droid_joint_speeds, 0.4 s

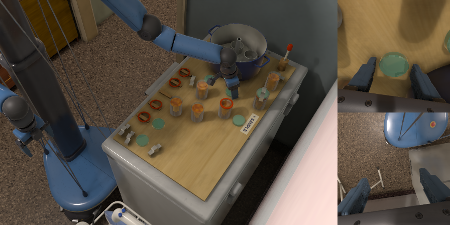R joints 0 -44 139 0 -95 0, 174 -216 953, 0 0 -100, 0 100 0, 94. L joints 25 34 45 -7 -67 27, 605 481 879, 15 19 -97, -76 64 0, 65. Torso joints 807. Base. Camera 922 -406 2000, -34 46 -82, 81 59 -1

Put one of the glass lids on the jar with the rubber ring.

[0.00, 0.00, 0.00, 0.00, 0.00, 0.00, 0.00, 0.00, 0.00, -0.01, 0.00, 0.01, 0.00, 0.73, 0.000, 0.000, 0.000, 0.000]
